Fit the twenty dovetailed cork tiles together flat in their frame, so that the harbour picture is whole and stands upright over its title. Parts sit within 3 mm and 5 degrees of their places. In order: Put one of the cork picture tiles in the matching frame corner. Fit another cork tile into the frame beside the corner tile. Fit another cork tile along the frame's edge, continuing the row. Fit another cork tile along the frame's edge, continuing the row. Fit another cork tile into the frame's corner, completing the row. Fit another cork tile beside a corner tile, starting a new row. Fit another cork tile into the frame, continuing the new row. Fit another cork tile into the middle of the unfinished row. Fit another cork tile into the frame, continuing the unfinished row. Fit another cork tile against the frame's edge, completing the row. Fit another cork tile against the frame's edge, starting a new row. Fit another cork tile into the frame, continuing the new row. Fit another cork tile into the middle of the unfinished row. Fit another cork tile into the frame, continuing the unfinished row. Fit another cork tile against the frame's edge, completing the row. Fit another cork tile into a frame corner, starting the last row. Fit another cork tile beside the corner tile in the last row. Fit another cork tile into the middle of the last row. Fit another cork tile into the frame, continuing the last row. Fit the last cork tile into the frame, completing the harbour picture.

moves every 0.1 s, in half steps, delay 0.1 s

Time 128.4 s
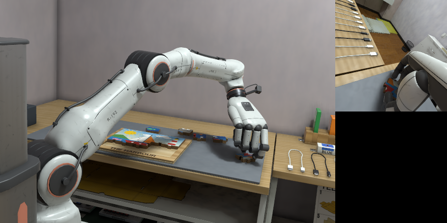C514 R576608539500600498538498407027t524533655i523600657m509562605r486557594l469556585e491536492

Rt500503499i500498499
Rt501504498i501496498m500500499r500500499l501500499
Rt501509496i502491496m500499495r500500496l501500496
Rt501514495i502487495
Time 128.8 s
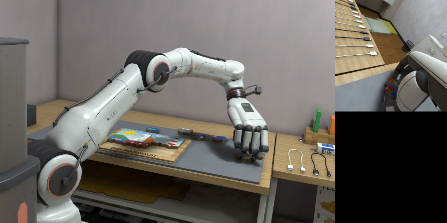C514 R576608539500600498538498407023t524536655i524598657m509562603r486557592l470556583e490536492

R499496498m500500495r500500496l501501496
R499482498i502486495m500500495r500500496l501501496
R496466500502498499500r500500496
R487460499502490499500m500500496r500501496l500501497
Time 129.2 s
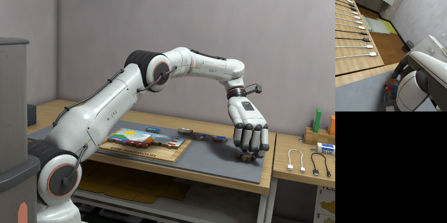C514 R576606539500600498538498407022t524536655i524598657m509562597r486557587l470557579e490535491

R474464500499478498500m500500496r500501496l500501497
R458474503499464498500
R445484503499454498500m500501496r499501496l500501497
R434492504500446500500
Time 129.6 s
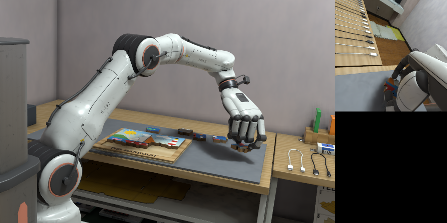C514 R567599540501600498560498420022t524536655i524598657m509562592r486558582l470558575e479521484

R428496504500438500500
R421496503500432500500m500501498r500502499l500501499
R415496503502428499500
R411496505502424499500
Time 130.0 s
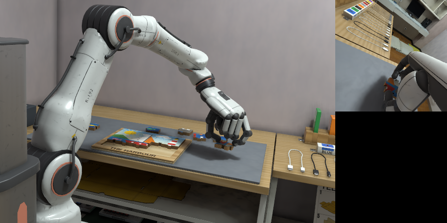C514 R553599541501600498588498453023t524536655i524598657m509563589r486559580l469559573e467509473

R409496506502422499500r499502499
R409498506503420501500
R411498505501422502500
R411496505501424502500
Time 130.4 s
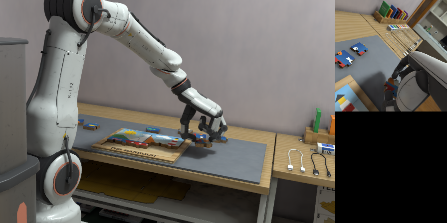C514 R534599542502600500599498510023t524536655i524598657m509564589r485561580l469560573e452500453

R417496504503428501500
R425496503503432503500
R434498504502440504500
R443498504502448504500
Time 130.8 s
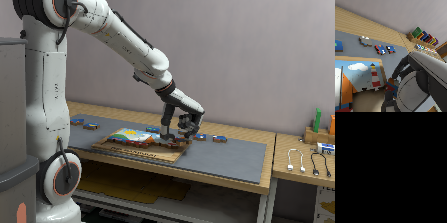C514 R514599543502600501578498563023t524536655i524598657m509564589r485561580l469560573e441498435

R448498505502452504500
R450500506502454504500
R450502506502454504500
R450506506502456504500
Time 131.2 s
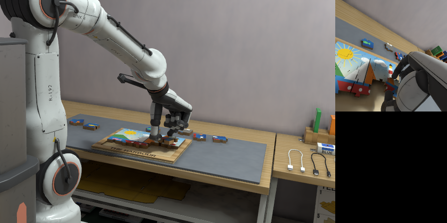C514 R504600544501600501555498584023t524536655i524598657m509564589r485561580l469560573e439498431

R457508505502460504500
R467512503502468504500
R479508502502480504500
hold
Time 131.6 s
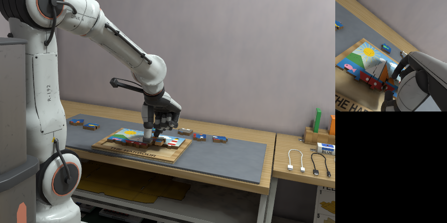C514 R495602545501600502530498596023t524536655i524598657m509564589r485561580l469560573e438498431

R499500503
hold
hold
R502500499502500504500
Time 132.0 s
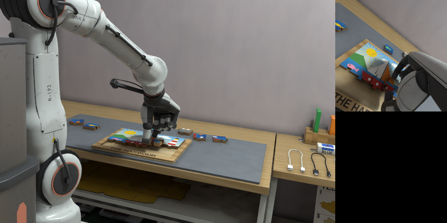C514 R495602545500600502529498596023t524536655i524598657m509564589r485561580l469560573e438498431

R503504501500502506500
R505508502
R503508503501500502500
R503506501
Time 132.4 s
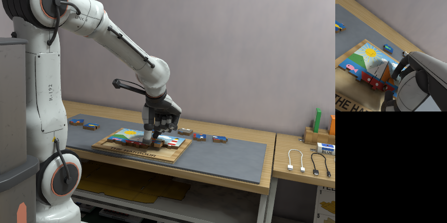C514 R496604546497600502530499595023t524536655i524598657m509564589r485561580l469560573e440498433

R500504500
R499504498
hold
hold
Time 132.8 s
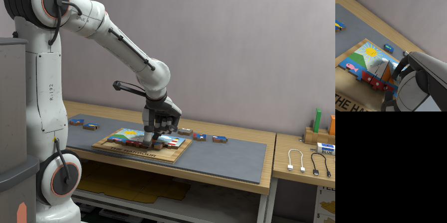C514 R496605546497600503530499595023t524536655i524598657m509564589r485561580l469560573e440498433

R500498500
R500502500
R502506499501500502500t500511496i502490496
Rt500504499i501496499
Rt500499500i500501500
Rt500498500
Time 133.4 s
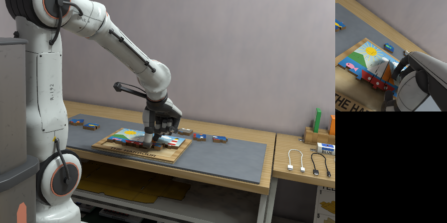C514 R496606546496600503530499595023t524536655i524598657m509564589r485561580l469560573e440498434

R499500498t500497500i499503500
Rm500499503r500499502l500499502
Rt500498500m500499508r501496505l501497504
Rt499498500m500499508r500497509l501497508
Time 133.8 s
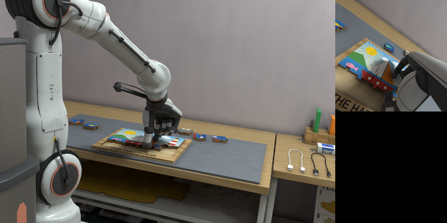C514 R496606546496600503530499595027t524534655i523601657m509563591r486560581l468559574e440498434

R500496500m500500509r500500506l501499505
R500486500m499500508r500500504l500500504
R503476501m499500507r500500503l500500502
R510476513t500500499l500500502
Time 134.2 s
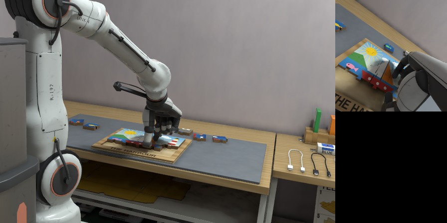C514 R496604546496600503530498595028t523532655i523601657m509562602r486558589l469557581e440498433

R519482529499502498500r500500503l501500502
R535490557r500500503l501500502
R551494581499502498500
R563498599499504498500m500500501r500499502l500499501
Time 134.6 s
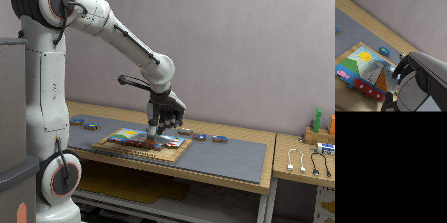C514 R501601555497600502531499595028t523532654i523601657m508562605r486558593l469557583e447498443

R569498608501506497500
R570500611500504496500l501499501
R570500610502504495500
R566504605502504495500
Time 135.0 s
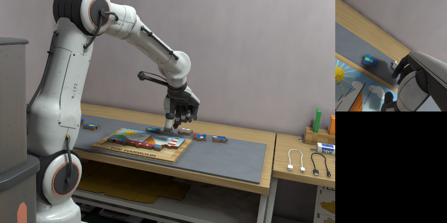C514 R516601578498600500533501594028t523532654i523601657m508562606r486557594l470555584e460504465

R558510591504504494500
R543516567505504496500
R528518540
R512510519
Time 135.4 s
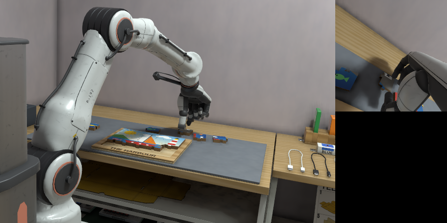C514 R527604596500600500536500593028t523532654i523601657m508562606r486557594l470555585e468513478

R504502505
hold
hold
R499506498
